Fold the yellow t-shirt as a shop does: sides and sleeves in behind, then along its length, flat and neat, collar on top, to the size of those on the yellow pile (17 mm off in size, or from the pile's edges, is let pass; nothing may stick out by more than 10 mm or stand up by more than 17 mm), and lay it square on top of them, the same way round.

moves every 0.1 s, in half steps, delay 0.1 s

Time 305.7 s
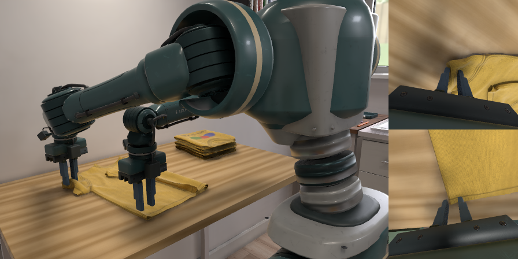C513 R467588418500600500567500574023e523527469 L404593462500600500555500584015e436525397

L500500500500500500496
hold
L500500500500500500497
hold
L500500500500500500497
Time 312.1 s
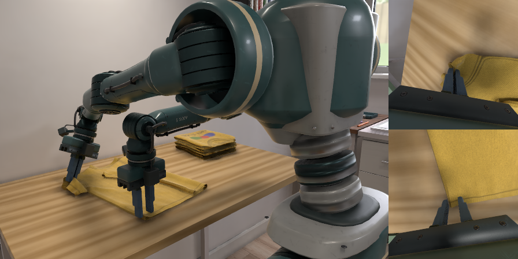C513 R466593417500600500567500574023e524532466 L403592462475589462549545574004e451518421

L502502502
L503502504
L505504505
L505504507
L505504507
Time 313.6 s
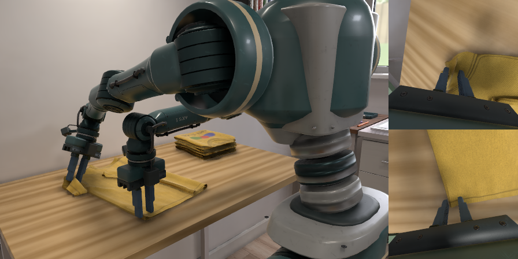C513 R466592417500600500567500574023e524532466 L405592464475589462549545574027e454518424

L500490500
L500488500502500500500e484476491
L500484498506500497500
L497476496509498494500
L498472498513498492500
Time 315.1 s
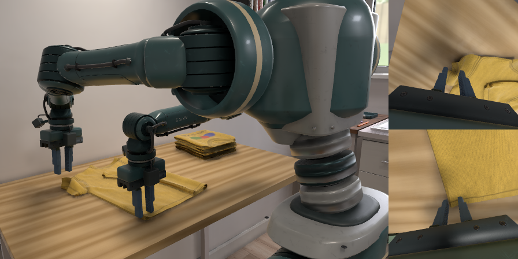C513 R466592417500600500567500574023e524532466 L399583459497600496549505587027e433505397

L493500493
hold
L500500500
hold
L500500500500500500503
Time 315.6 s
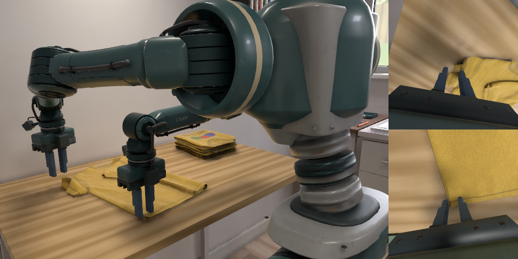C513 R466592417500600500567500574023e524532466 L397583458500600500548500588027e432505395

L506502497500502500500
L511502494500504500500
L517502491500506500500e494486481
R502502500e504510497 L522504488500510500500
Re503510493 L524508487500512500500
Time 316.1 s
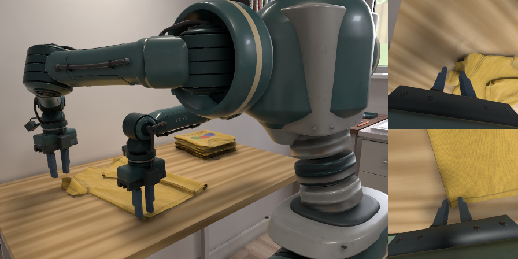C513 R466593417500600500567500574023e524533466 L401584456500600500552500586030e431503392

R500502500 L522510488500512500500
L518512488500510500500
L512512490500510500500
L507514495500508500500
L504518497500506500500
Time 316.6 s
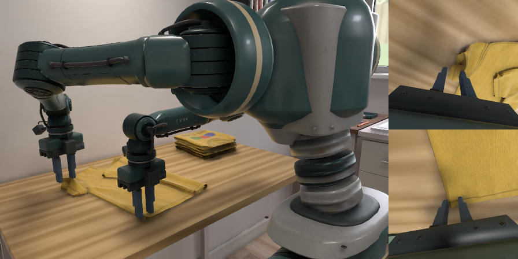C513 R467593417500600500567500574023e524534465 L405587454500600500560500580030e430504388

L501522496
L501522496500502500500
L499524496500502500500
L498524498500504500500
L497520496
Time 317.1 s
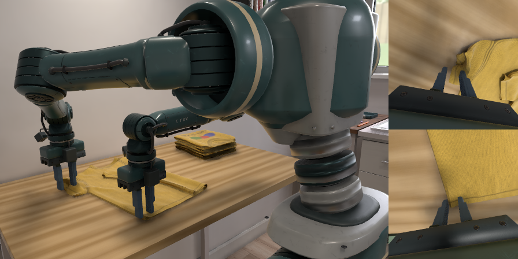C513 R467593417500600500567500574023e524534465 L405593453500600500562500579030e430507389

L500514498
L500508498
hold
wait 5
R500502500 L498502500
R500504500 L498504500
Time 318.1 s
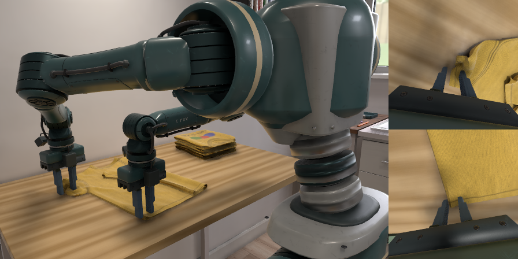C513 R467593417500600500567500574023e524534465 L405595452500600500562500578030e430508389

R500506500 L500506500
L502506500
R500504500 L500506500
R500504500 L500508500
R500506500 L500508500
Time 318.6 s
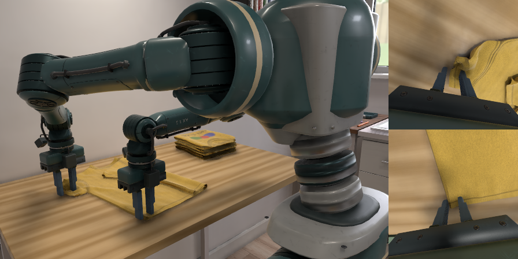C513 R467594417500600500567500574023e525534465 L405596452500600500562500578030e430509389

hold
R500504500
R500504500 L500506500
R498504500
R498504500
hold
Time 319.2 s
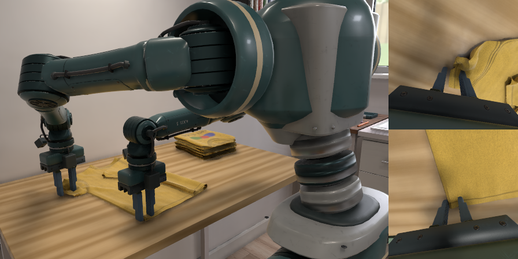C513 R467595417500600500567500574023e525534465 L405596452500600501562500578029e430509389

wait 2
R500504500500502500497 L500504500498500500497
R500504500500502500508
R500504500500500500497
L500506498500500500497
hold
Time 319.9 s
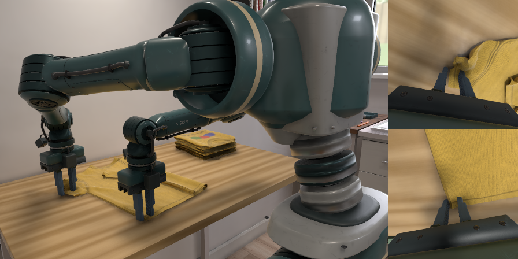C513 R467595417500600500568500574018e525534465 L405596453500600501562500578024e430509389

R498504500500500500497 L500506498500500500497
hold
R498504500500500500497 L499506496498500500497
hold
R500504500500500500497 L497506496498500500497
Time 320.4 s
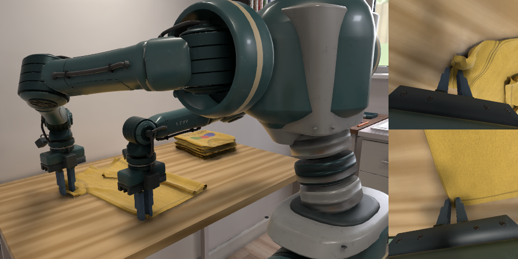C513 R467595417500600501568500574013e524534464 L405596453500600501562499578018e430509389

hold
R500504500500500500497 L500506498498500500497
L500506498
R498504500500500500497 L499506496498500500497
hold
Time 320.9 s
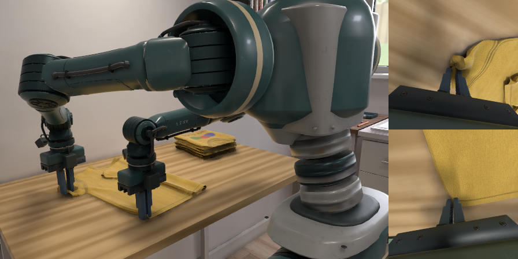C513 R467595417500600501568500574003e524534464 L405596453500600501562500578008e430509389

L499506496498500500497
R500504502
hold
R500504502500500500508
hold
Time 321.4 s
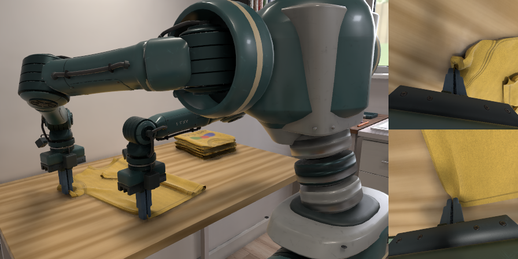C513 R467595417500600501568500574003e524534465 L405596453500600500562500578003e430509389

L498508498
hold
L499506496
hold
R500506500
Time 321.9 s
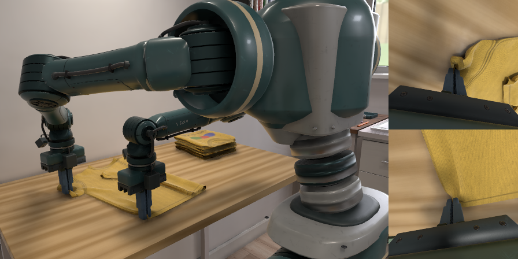C513 R467595417500600501568500574003e524534465 L405596453500600500562500578003e430509389

hold
R500504502
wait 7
R500506500
hold
L498508498
hold
hold
R500504502498500500506e509524494 L499502496500498500497
R500500502e509524494 L501498496
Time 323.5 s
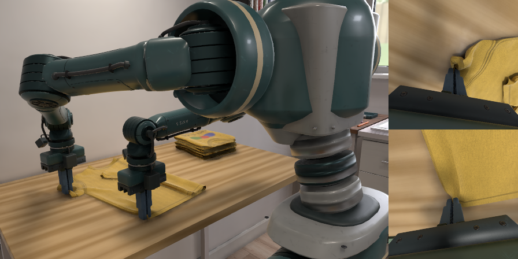C513 R467595417500600501567500574003e525536464 L405596453500600500562500578003e430509389

R500496502 L503490495500496500500
R500494502 L506480497500496500506
R503490504 L508472499500496500500
R503486506500500498500 L510468500500494500500
R503484506 L513466502498492498500
